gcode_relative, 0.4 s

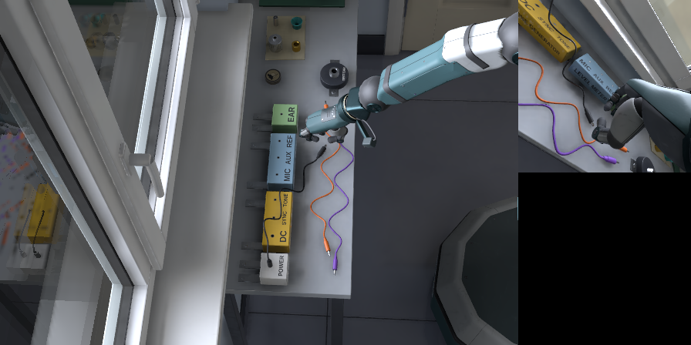R 605 5 43, 1 -9 -100, 99 11 0, 9, tips 18 30 106, 18 64 107, 6 44 74. Camera 400 1032 1766, 17 -46 -87, -97 -22 -7

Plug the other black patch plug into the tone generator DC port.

G91 G1 X3.2 Y5.0 Z-16.8 A0.3 B-1.3 C0.2 S8.9
